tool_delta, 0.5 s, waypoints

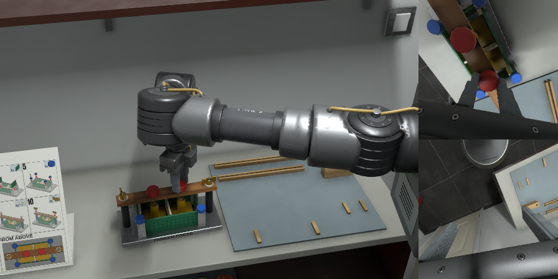R 604 615 1086, 0 100 0, -100 0 1, 110. L -84 934 1090, 0 100 0, 46 0 89, 31. Base. Camera 1066, 0 59 81, 100 1 0

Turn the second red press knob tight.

R500500500 L502500500500500640470 B500500500
